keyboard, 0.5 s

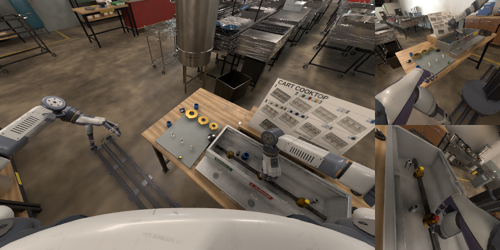R 399 661 198, -1 100 1, 11 1 -99, 13, tips 15 27 124, 15 67 125, 6 44 74, -10 40 66, -21 39 59. L -391 512 316, 23 87 -44, -88 0 -47, 96, tips 15 12 123, 21 -106 124, 4 -106 125, -13 -107 122, -28 -104 102. Base. Head 0 52. Camera 1523, 0 79 62, 100 0 0

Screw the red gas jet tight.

R> f1 w1 q10 x13 thumb 2 20 -7 index 3 -21 -8 middle 0 0 -3 ring 0 0 -2 little -1 0 -1
